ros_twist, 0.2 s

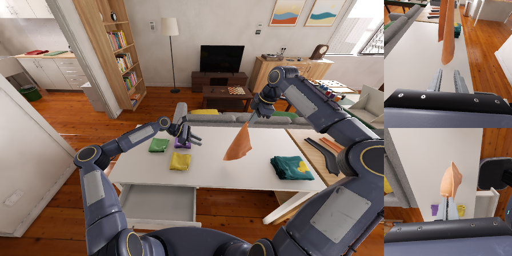R 552 -253 1216, 14 14 -98, -99 0 -14, 2. L 543 -11 1067, 0 -85 -53, -100 0 1, 27. Base. Camera 58 4 1596, 75 4 -66, 5 -100 0

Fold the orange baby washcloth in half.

right_twist: {linear: {x: 0.000, y: 0.000, z: 0.000}, angular: {x: 0.00, y: 0.00, z: 0.00}}
right_gripper: {position: 0.000}
left_twist: {linear: {x: 0.000, y: 0.000, z: 0.000}, angular: {x: 0.00, y: 0.00, z: 0.00}}
left_gripper: {position: 0.027}
cmd_vel: {linear: {x: 0.000, y: 0.000}, angular: {z: 0.00}}
